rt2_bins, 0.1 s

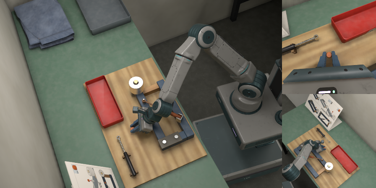R 665 28 31, 62 -13 -77, -20 -98 0, 17. Camera 720 734 1475, -8 -52 -85, -96 26 -7

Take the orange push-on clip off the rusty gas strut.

0 128 128 128 128 128 128 166
